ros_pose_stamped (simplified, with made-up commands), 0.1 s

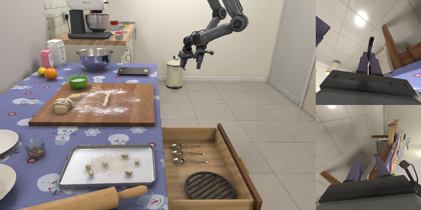R 55 97 147, 19 82 -54, 2 54 84, 42. L 176 74 138, 14 -31 -94, 91 42 0, 11. Base. Camera 427 1923 629, -3 -91 -41, -100 3 2
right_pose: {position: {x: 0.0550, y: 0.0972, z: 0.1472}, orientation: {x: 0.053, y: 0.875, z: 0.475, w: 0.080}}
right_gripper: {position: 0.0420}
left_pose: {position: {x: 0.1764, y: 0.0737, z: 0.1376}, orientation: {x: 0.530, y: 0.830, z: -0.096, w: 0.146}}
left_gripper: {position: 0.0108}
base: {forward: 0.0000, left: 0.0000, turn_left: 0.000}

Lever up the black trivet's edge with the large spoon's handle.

right_pose: {position: {x: 0.0557, y: 0.0978, z: 0.1473}, orientation: {x: 0.053, y: 0.875, z: 0.475, w: 0.080}}
left_pose: {position: {x: 0.1770, y: 0.0743, z: 0.1380}, orientation: {x: 0.530, y: 0.830, z: -0.096, w: 0.146}}
left_gripper: {position: 0.0000}
base: {forward: 0.0018, left: 0.0199, turn_left: 0.000}
